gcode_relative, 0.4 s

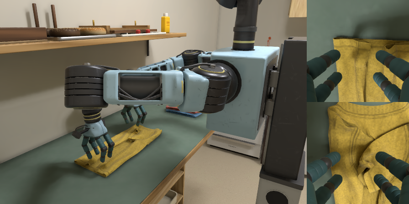R 539 -74 870, -5 0 -100, -100 -2 5, 47, tips 19 -31 131, 19 32 131, -19 32 131, -19 -31 131. L 468 232 863, -13 0 -99, 99 1 -13, 47, tips 18 32 131, 19 -32 131, -19 -32 131, -19 31 131. Base. Camera -106 747 1315, 52 -80 -32, -84 -54 -1

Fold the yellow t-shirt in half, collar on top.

T1 G91 G1 X-1.4 Y-16.6 Z23.1 A0.0 B-5.7 C0.0 S46.4
T2 G91 G1 X-5.7 Y9.6 Z21.9 A0.1 B-5.2 C0.0 S47.1
